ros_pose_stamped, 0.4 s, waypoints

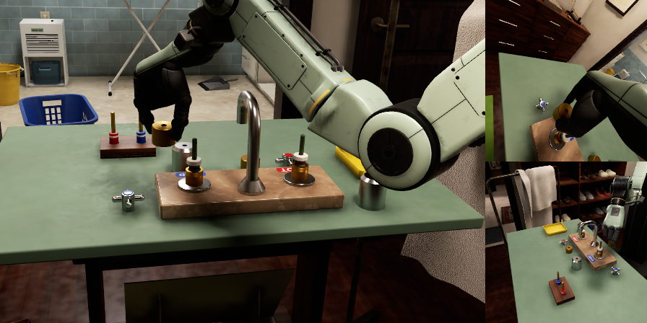R 735 160 959, 0 0 -100, 93 38 0, 21, tips 19 27 148, 20 80 150, 8 54 76, -14 51 67. Base. Camera -83 558 1278, 76 -53 -39, -55 -83 4
pose: {position: {x: 0.7355, y: 0.1597, z: 0.9586}, orientation: {x: -0.559, y: -0.829, z: 0.002, w: 0.001}}
gripper: {position: 0.0207}
thumb: {thumb_x: 0.0193, thumb_y: 0.0272, thumb_z: 0.1483}
index: {index_x: 0.0202, index_y: 0.0801, index_z: 0.1497}
middle: {middle_x: 0.0082, middle_y: 0.0537, middle_z: 0.0761}
ring: {ring_x: -0.0142, ring_y: 0.0513, ring_z: 0.0673}
base: {forward: 0.0000, left: 0.0000, turn_left: 0.000}

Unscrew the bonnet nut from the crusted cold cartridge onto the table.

pose: {position: {x: 0.7343, y: 0.2579, z: 0.9171}, orientation: {x: -0.559, y: -0.829, z: 0.001, w: 0.001}}
gripper: {position: 0.0051}
thumb: {thumb_x: 0.0230, thumb_y: 0.0536, thumb_z: 0.1411}
index: {index_x: 0.0253, index_y: 0.0533, index_z: 0.1408}
middle: {middle_x: 0.0082, middle_y: 0.0538, middle_z: 0.0760}
ring: {ring_x: -0.0143, ring_y: 0.0513, ring_z: 0.0672}
